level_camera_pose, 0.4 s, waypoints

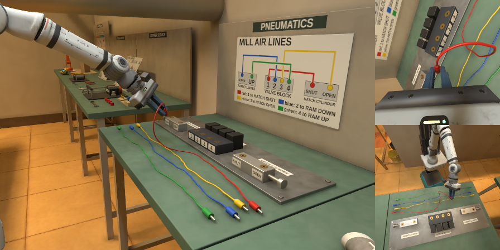R -89 231 1002, 68 71 20, -38 57 -73, 14. Camera 362, 0 27 96, 100 -1 0
R478558501568571520462557427014

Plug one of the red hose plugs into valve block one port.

R493563500571570507479530407000
